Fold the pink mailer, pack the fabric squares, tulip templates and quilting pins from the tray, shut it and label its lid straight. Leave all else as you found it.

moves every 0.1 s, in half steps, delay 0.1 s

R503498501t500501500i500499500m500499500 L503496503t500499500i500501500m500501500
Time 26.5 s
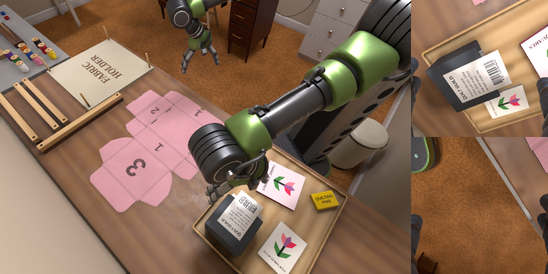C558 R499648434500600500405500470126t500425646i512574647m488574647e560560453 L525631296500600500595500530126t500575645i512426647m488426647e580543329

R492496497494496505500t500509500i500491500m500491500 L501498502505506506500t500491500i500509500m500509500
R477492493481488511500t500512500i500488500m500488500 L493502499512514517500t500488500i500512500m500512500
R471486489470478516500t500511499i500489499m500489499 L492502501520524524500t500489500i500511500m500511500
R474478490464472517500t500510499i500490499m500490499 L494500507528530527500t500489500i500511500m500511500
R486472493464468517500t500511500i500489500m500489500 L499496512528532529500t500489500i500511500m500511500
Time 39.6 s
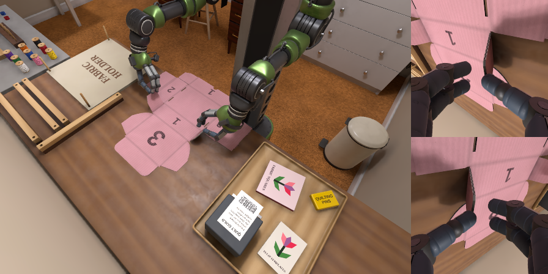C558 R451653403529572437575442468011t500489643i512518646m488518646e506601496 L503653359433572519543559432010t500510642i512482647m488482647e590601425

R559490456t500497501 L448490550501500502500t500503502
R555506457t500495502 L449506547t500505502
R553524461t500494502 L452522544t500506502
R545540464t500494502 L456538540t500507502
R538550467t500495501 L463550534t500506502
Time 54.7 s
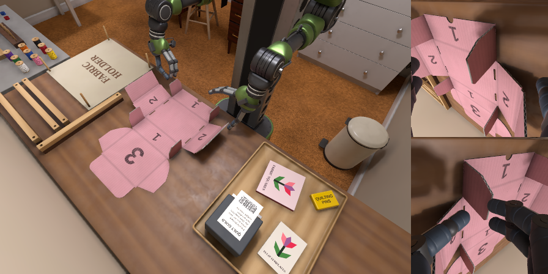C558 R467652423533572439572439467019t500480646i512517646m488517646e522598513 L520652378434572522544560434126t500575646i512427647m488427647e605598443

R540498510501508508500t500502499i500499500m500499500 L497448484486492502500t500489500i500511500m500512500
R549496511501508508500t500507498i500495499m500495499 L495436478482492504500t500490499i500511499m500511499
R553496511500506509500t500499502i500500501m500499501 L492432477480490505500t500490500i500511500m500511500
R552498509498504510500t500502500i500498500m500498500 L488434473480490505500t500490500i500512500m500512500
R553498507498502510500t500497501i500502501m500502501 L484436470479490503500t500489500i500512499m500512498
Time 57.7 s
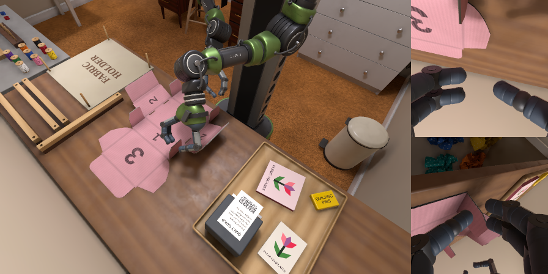C558 R517657403527554420585448494013t500484646i512515647m488514647e495595527 L480640330454575453579510440027t500522629i512479631m488479631e567598410

R535510462490500498500 L476562480496494476500
R534510463490498498500 L480566485496496476500
R535508462490498498500 L484568490496498476500
R534508463490500498500 L489568496497500475500
R523506463493500499500 L500556504499500478500
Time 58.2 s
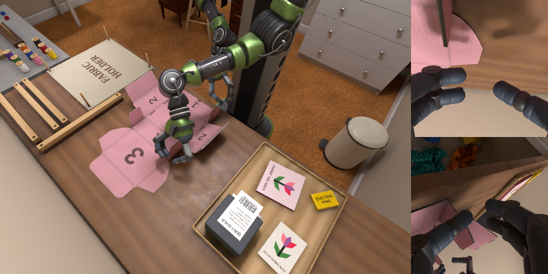C558 R524659396529548417584447498013t500484646i512515647m488514647e495598519 L476653325469580449582495443027t500522629i512479631m488479631e553593404

R501502462 L513532518502500484500
R483492462496498502500 L524504529504500489500
R474478466496498502500 L531478534508500490500
R473466470495498502500 L533464538514500487500
R472460471493498503500 L536462541518500485500
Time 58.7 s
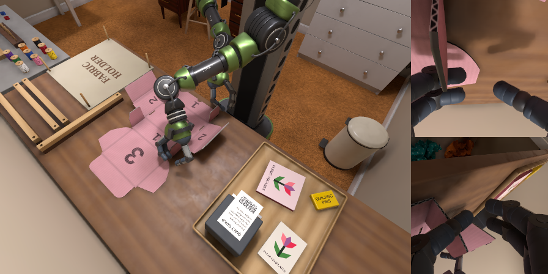C558 R524659388529545416584446501011t500486645i512515647m488514647e498599514 L477659328478583449581487443027t500522629i512479631m488479631e550591404

R468462468493498503500 L538468544518500485500
R466468463493498503500t500496501 L542478549518502485500
R464474459493498503500t500495502 L545486552517502484500
R463480457493498503500t500494502 L549490555519502483500
R461486458493498503500t500493502 L548500553520502482500
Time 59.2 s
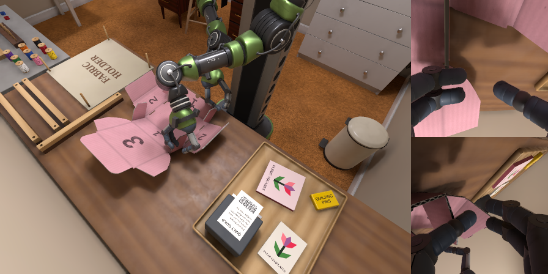C558 R518652382530542414585448504009t500488644i512515647m488514647e500600513 L484652336485590459580486441026t500522629i512480630m488479631e555594407

R458496455493498503500t500492502 L545510552523500479500
R459504457493498503500t500492502 L542520549527500477500i500498502
R462510460495498502500t500492502 L542524549526500475500
R472510471496498502500 L542526549527500477500i500496503
R481510482t500493502 L542524549523502479500
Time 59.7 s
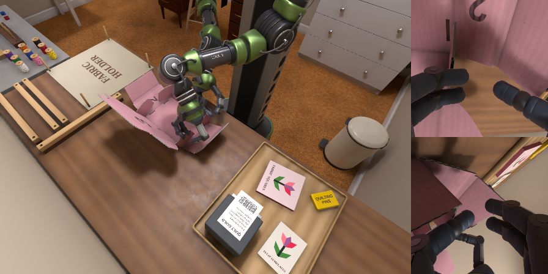C558 R511651374530538413586450508012t500485645i512515647m488514647e503601507 L492653346498596474578485439025t500522629i512481629m488479631e558595409

R490508492498500501500 L542522549520500482500i500495504
R497506497 L543520551519500483500i500497502
L538522544516500486500i500500499
R500504500 L525530530i500502498
L513530514
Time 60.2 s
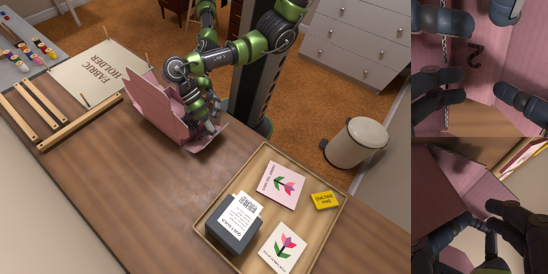C558 R508652371530537412586451509014t500483646i512515647m488514647e504601505 L500657356510599487576485437027t500522629i512477632m488480630e560596410

L504524505503500497500
Rt500496501 Li500499502m500497503
Li500497503
Rt500497501 L507518501m500495505
Li500496504m500494505
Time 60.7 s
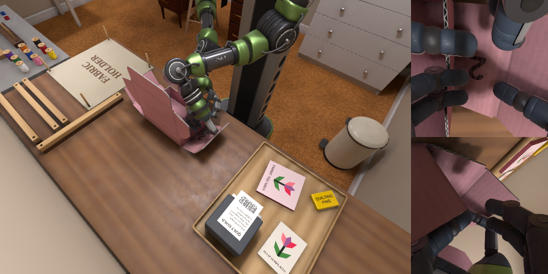C558 R508651371530537412586451509014t500483646i512515647m488514647e504601505 L501659358510599490576486436024t500522629i512482628m488482628e560596410

R499502503 Li500495504m500494505
R493492510t500497501 Li500494505m500494505
R480480520503502501500t500493501i500504500m500504500 Lm500493505
R449466538505508506500t500490501i500506500m500507500 Li500494505m500493505
R419458554509514511500t500495500 Li500493505
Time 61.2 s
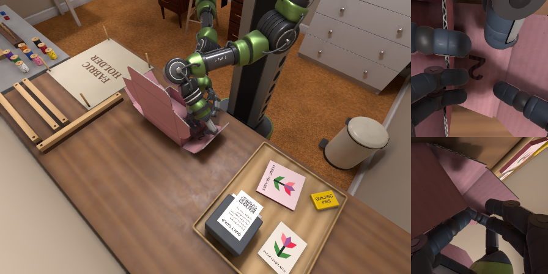C558 R507651372530537412587451509017t500480646i512515647m488515647e504601506 L501659358510599491576487436025t500522629i512481629m488480630e560596410

R397454564511520515500t500500499 Li500493505
R387452571514522516500 Li500493505m500495504
R384450573514524516500t500502499 Li500493505
R384450573516526515500 Li500493505m500497503
R384452573517528514500 Li500493505
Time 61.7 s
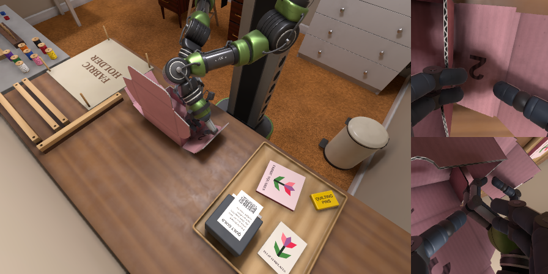C558 R488642384516546413591458495026t500477646i512521647m488521647e507599516 L501659358510599491576487436027t500522629i512480630m488477632e560596410

R384454574518530511500 Lm500499502
R384456574520530511500
R383458577522530510500 Lm500500502
R383462577523530507500 Lm500500501
R382466578525532506500 Lm500501501
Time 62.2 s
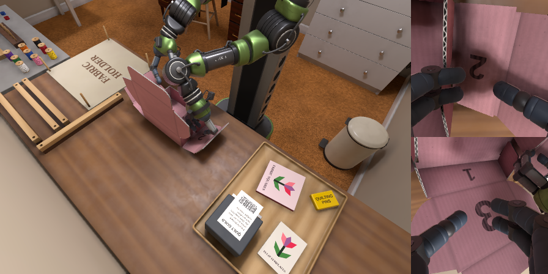C558 R465633399496557418591468473026t500477646i512521647m488521647e514597520 L501658358509599491576487436028t500522629i512478631m488477632e560596410

R380474579528532503500
R379484577531530501500 Li500495503
R384502573537526494500 Li500496503
R390520567541522488500
R409542552544516480500
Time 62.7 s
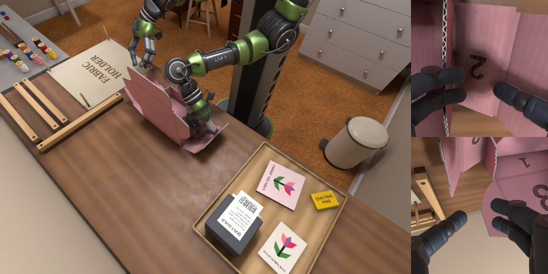C558 R441629415480571432584476451026t500477646i512521647m488521647e517599512 L501659358510599491576487436026t500522629i512478631m488480631e560596410

R429560537544508476500
R452576520541502470500 Li500497503m500497502
R470584507540496467500
R488590497539492465500
R501586488535488466500i500501500 Lm500496502
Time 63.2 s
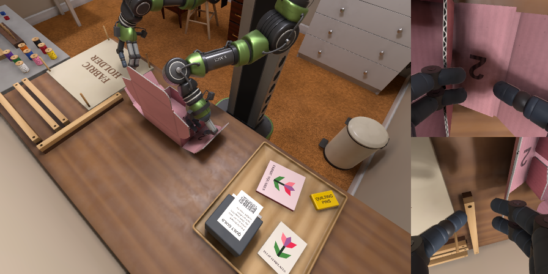C558 R427641423491589456577479440026t500477646i512521647m488521647e506601497 L501659358510599491576487436026t500522629i512479631m488480630e560596410

R524554471523490472500
R546516457508492479500t500497500i500504500m500504500
R560486449494494481500t500496500 Lm500496503
R563474445483494477500t500497500 Lm500496503
R558482449476492471500t500495500i500507500m500505500
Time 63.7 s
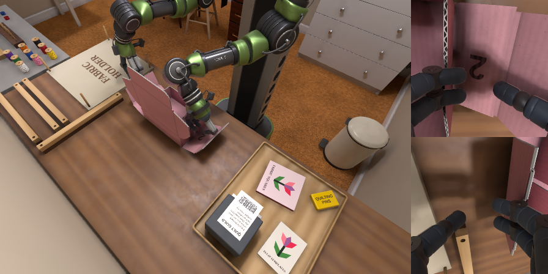C558 R432651418510594469576472442031t500475646i512523647m488524647e498601488 L501659358510599491576487436026t500522629i512479631m488480630e560596410

R551490453472492467500t500497500m500503500 Lm500496503
R545500458468492464500t500494500i500510499m500506499
R542506461467492462500i500509499
R539512465467492462500i500508500
R537516466467490462500i500506500m500502500
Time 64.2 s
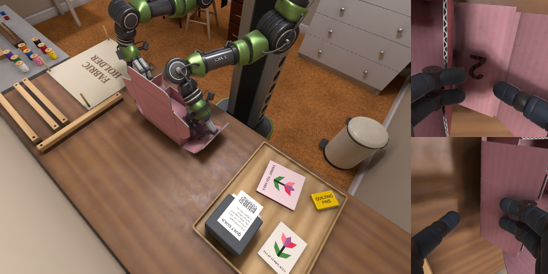C558 R443649409532583454570446453045t500468646i512532646m488530647e497601488 L501659358510599491576487436026t500522629i512479631m488479630e560596410

R538518467469492461500 Lm500496504
R540518467468492459500t500498500m500502500
R544518467470492459500
R546518466476494462500t500499500i500501501 Lm500497503
R538512472494498483500i500500501
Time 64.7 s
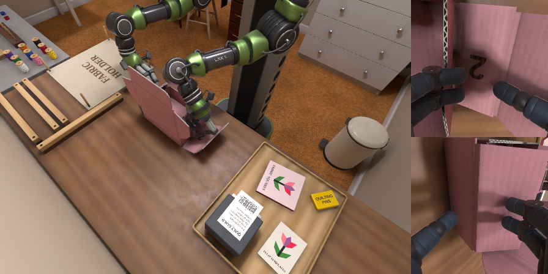C558 R451651402555559441554421471051t500466646i512536646m488533646e495601486 L501659358510599491576487436027t500522629i512479631m488478631e560596410

R528506479512502508500i500499501
R521502484527504525500i500498500 Li500495504m500498503
R518502487533506533500i500497500
R518502487536506536500i500497500
R516504486536506536500t500502500i500496500m500498500
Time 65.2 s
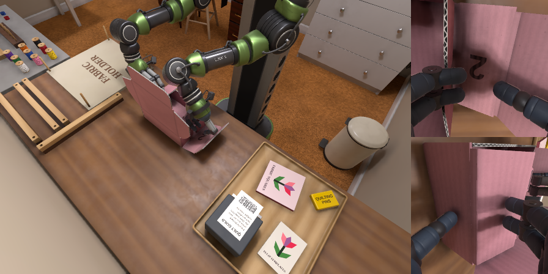C558 R457653398554563444555423466051t500466646i512536646m488533646e495600485 L501659358510599491576487436027t500522629i512479631m488478631e560596410

R514512487535506539500t500503500i500498500
R512520488533506538500t500506499i500497500m500496500
R510530493526506539500
R507534497519506537500t500505499i500495500m500496500
R506536499510506537500t500504499i500495499m500496499
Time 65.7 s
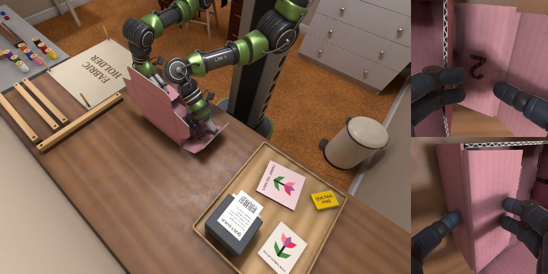C558 R458656396533585460569449449044t500470645i512533646m488530646e497600483 L501659358510599491576487436026t500522629i512479631m488479631e560596410

R504536500503504536500t500504499i500495499m500496499
R503530503493504534500t500504500
R501522506487502530500i500497500m500498500
R499516507482502528500i500497500m500498500
R499514507481502526500t500503500i500496500m500497500 Li500495503m500498502
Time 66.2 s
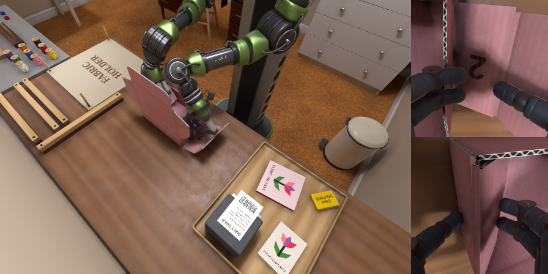C558 R458662397510591460577468445035t500475644i512529646m488526646e501601488 L501659358510599491576487436026t500522629i512479631m488479631e560596410

R501512506483506530500t500504500i500494500m500496500
R501510506487508534500t500505499m500496500
R502506505489512538500t500506498i500493499m500495499
R502506505491512539500t500507498i500493499m500495499
R502506504491508528500t500506499i500492499m500494499
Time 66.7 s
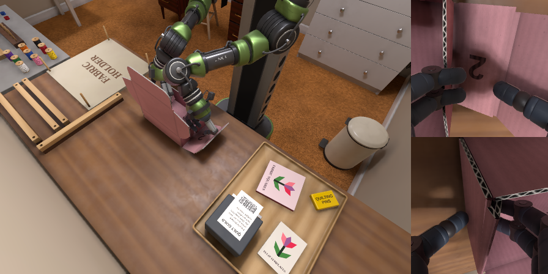C558 R458664398489587451581479445026t500480644i512525646m488521646e505601496 L501659358510599491576487436026t500522629i512479631m488479631e560596410

R497508503490502516500t500506499i500491499m500494499 Lm500497503
R495508504491498504500t500507498i500491498m500494498
R495510504491496500500t500508497i500490498m500493498
R495512504492496497500t500508498i500489498m500492498
R495512504492496497500t500508497i500488497m500491497
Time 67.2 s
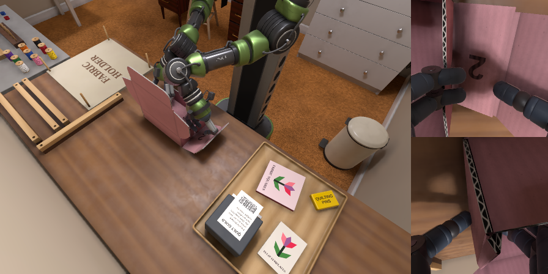C558 R457664398478581446582485444019t500484643i512523646m488519645e506601500 L501659357510599491576487436026t500522629i512478631m488479631e560596410

R495512504495496498500t500508497i500488497m500490497 Lm500496503
R497510503t500508497i500487497m500489497
Rt500508497m500488496 Li500496504
Rt500509497i500487496
Rt500510497i500487496m500488496
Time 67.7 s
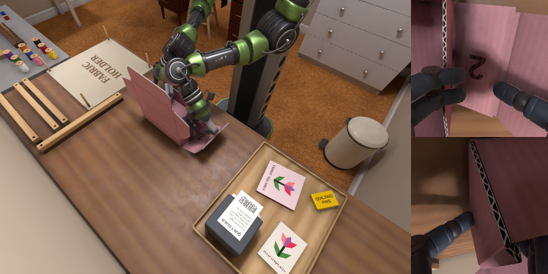C558 R457665398480579442583482447014t500487642i512520645m488517645e506601502 L501659358510599491576487436026t500522629i512479631m488479631e560596410

hold
Rt500511496i500485496m500486495
Rt500512495i500484495m500485494
hold
Rt500514494i500484494m500484493
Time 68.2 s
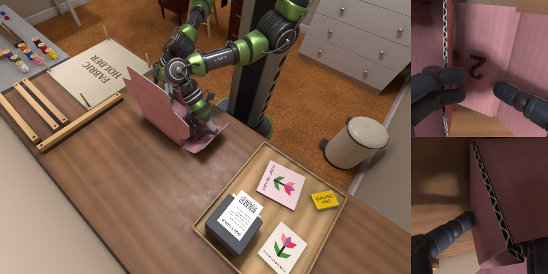C558 R457665399480579442583482447011t500488642i512518645m488515645e506601502 L501659358510599491576487436026t500522629i512479631m488479631e560596410

hold
Rt500515494i500483494m500483493
hold
hold
R500506500502502499500t500512495i500486495m500486494 L507498501
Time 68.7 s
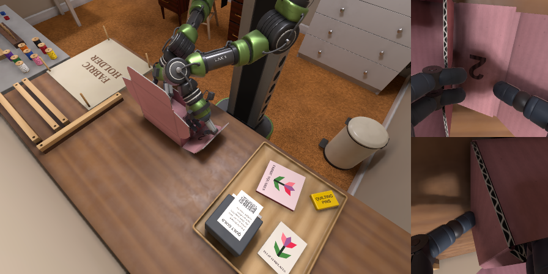C558 R457665399480579442583482447009t500489642i512517645m488515645e506601502 L501659358510599491576487436026t500522629i512479631m488479631e560596410

R500504500503504503500t500509497i500489496m500488495 L505468502
R500504500505506506500t500507498i500490497m500490496 L490438511497504497500m500497502
R500504500506508508500t500505499i500492497m500491496 L463414525494512505500i500498500m500500499
R501504502508508507500t500504500i500493498m500492497 L434410543494518511500i500502497m500502498
R501504502508510507500 L414418557494522516500i500504497m500503498
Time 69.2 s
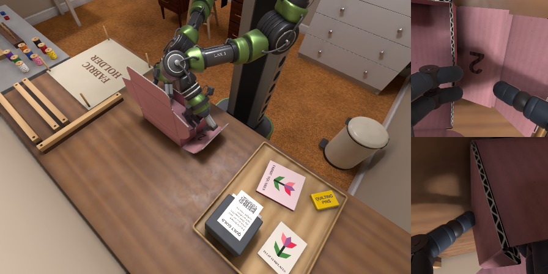C558 R457665398476580445582486445010t500488642i512517645m488515645e506601502 L500652359510599490574486435030t500522629i512475634m488476633e560596411

Rt500504499i500494498m500493497 L421440549495520513500
L449464532i500502499m500501499
Rm500493498 L478486514
Ri500495499
Rt500504499
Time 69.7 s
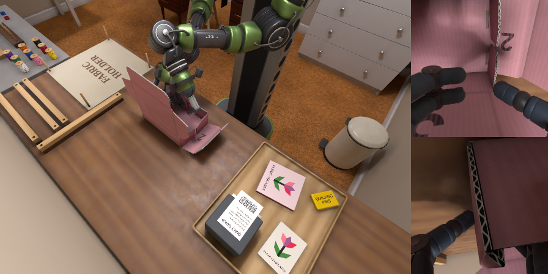C558 R457665398471581448580491441011t500488643i512517645m488515645e505601500 L487640366502599486568488427027t500522629i512479631m488479631e556595413

hold
Rt500505498i500493498m500492497 Lt500501501i500499501m500499501
Lt500509509i500492508m500492508
Lt500527517i500474516m500474516
Lt500539515i500461515m500461515
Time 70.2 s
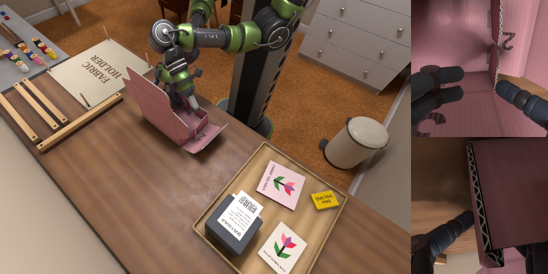C558 R457665398471581448580491441011t500487643i512517645m488514645e505601500 L487640366501599486567489427038t500528635i512473637m488473636e556595413

Lt500538507i500459507m500459507
Li500473500m500473500
Lt500511499i500487498m500486498
Lt500507499
Lt500504499i500498499
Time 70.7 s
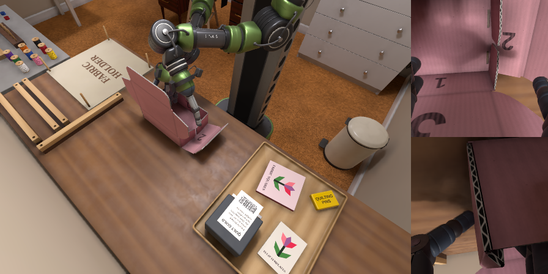C558 R457665398471581448580491441011t500487643i512517645m488514645e505601500 L487640366501599486568489427126t500572646i512427647m488427647e556595413

L497500503501500502500t500495499i500505499m500506500
L487500510504500505500t500488500i500511500m500512500
L475502518508500507500i500512500m500511500
L466502522509500511500t500490500i500511500m500511500
L463504525511498510500t500490500i500511500m500511500
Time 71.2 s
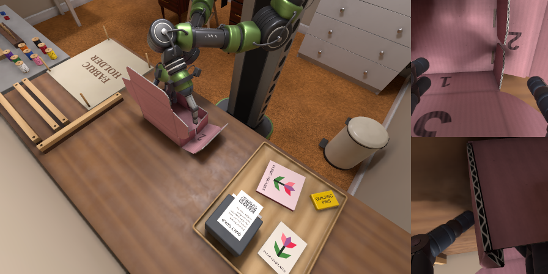C558 R457665398471581448580491441011t500487643i512517645m488514645e505601500 L485641368499599488568492427108t500563646i512439647m488438647e555595413

L463504525512498512500t500490500i500511500m500511500
L463504525513496509500t500490500i500511500m500511500
L461502526513496509500t500490500i500511500m500511500
L461502526513496509500t500490500i500511500m500511500
Rt500505499i500495499 L461502526513496509500t500490500i500511500m500511500
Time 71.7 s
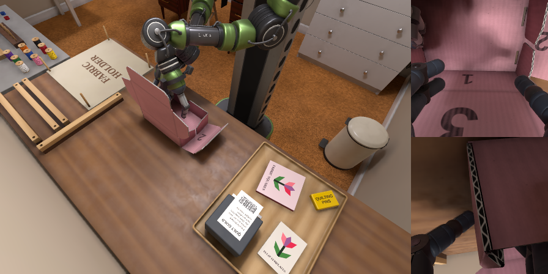C558 R457665398471581448580491441011t500487643i512517645m488514645e505601500 L477641373492600496569503428075t500548646i512455647m488455647e552593412

L461502526513494509500t500491500i500505500m500505500
L461502526512494508500t500496500i500504500m500504500
L461504526514494507500t500499499
L461504526514494507500t500495499i500506499m500506499
L461504524514494507500t500498500i500501500m500501500
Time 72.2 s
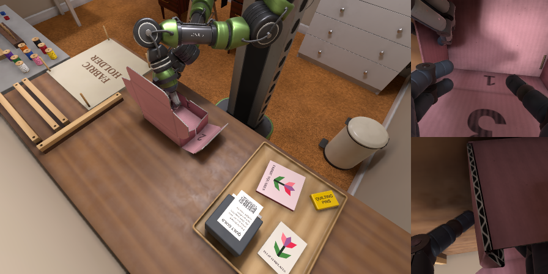C558 R457665398471581448580491441011t500488644i512517645m488514645e505601500 L469642378487599505572513431058t500539646i512464647m488463647e547591411

L461504526512494508500t500499500
L461502526512494508500
L461502526513494509500
L465504525512496508500
L474508516
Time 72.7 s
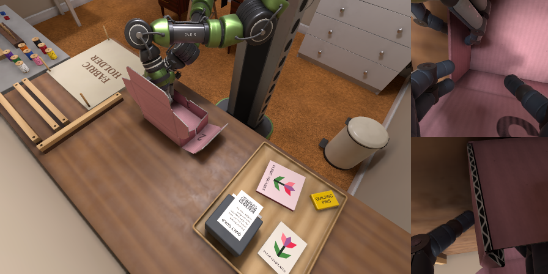C558 R457665398471581448580491441011t500488644i512517645m488514645e505601500 L460643383481597513573522436055t500537646i512465647m488464647e541588410

L487514510
L497516503
L501518502501500502500
L502518499
L502520499
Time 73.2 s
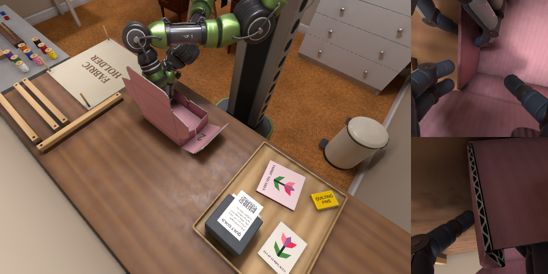C558 R457665398471581448580491441011t500488644i512517645m488514645e505601500 L458646385480597516573525437055t500537646i512465647m488464647e540587410

L502518499
L501516502
L503510501
L503506501
hold
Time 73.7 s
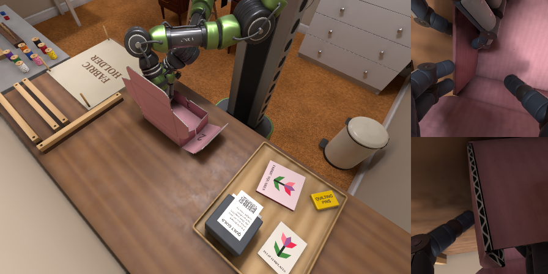C558 R457665398471581448580491441010t500488644i512517645m488514645e505601500 L458649385480597516573526437055t500537646i512465647m488464647e540587410

hold
hold
L500508500
L499516498
L499524498
L501526497
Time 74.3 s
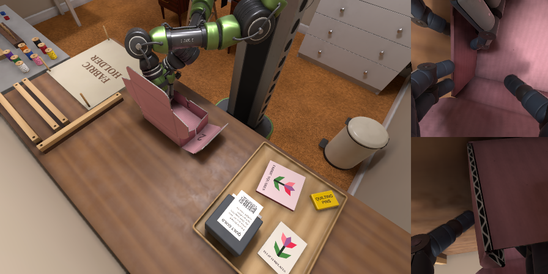C558 R457665398471581448580491441010t500488644i512517645m488514645e505601500 L458651385480597516573526437055t500537646i512465647m488464647e540587410

R501506502503502501500 L505528498
R501506502503504503500 L507532497
R501506502506506504500 L507540497i500501500m500501500
R500506500507506506500t500506498 L507546497
R502504499506506504500t500506498 L507544497i500504501m500504500
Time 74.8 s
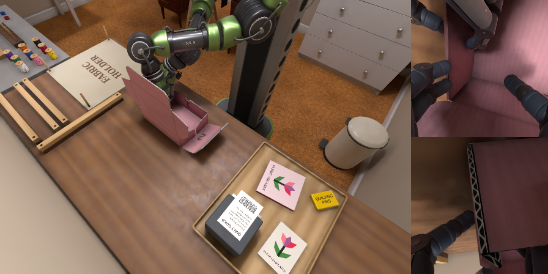C558 R457665399469581450579493440008t500488644i512515645m488513645e505601498 L458653384477596517572528437058t500537646i512461646m488461646e540587409

R501502497506504504500t500505498i500497499m500497499 Li500506502m500506501
Rt500503499i500499500m500499500 Li500509502m500509501
R501502497503502501500t500502500i500501501m500501501 L506536499i500512502m500511501
Rt500501500i500503501m500502501 Li500514502m500514501
Rt500501500m500503501 Li500516502m500515501
